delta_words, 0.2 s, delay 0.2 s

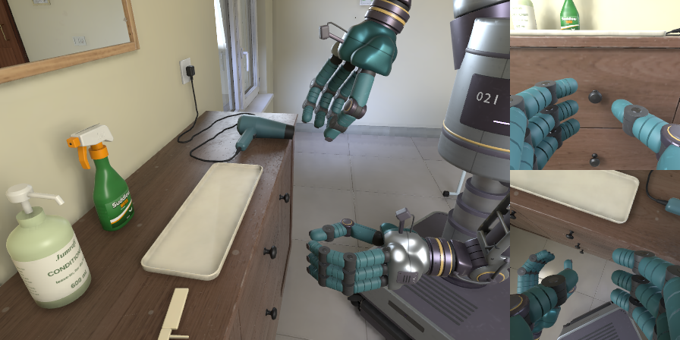R 165 262 718, -44 90 -5, -12 -1 99, 53, tips 0 -42 232, 37 39 235, 0 39 234, -37 39 235. L 137 524 574, -97 5 22, 22 0 98, 52, tips 0 41 232, 37 -39 234, 0 -39 235, -37 -38 235. Camera 645, -2 47 88, 100 4 0

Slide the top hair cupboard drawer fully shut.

done
